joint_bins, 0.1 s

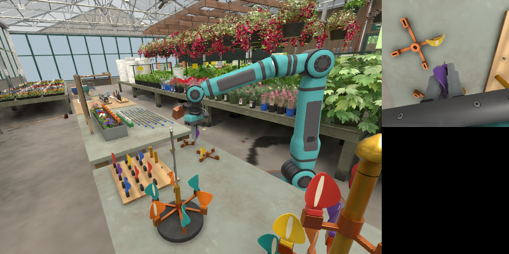R joints 56 -2 108 3 71 39, 393 -469 143, 6 -1 -100, 99 -10 6, 9. Base. Camera 1072 18 509, -75 -56 -35, -58 81 -5

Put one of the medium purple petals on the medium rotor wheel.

128 120 138 128 126 124 0 128 128 128
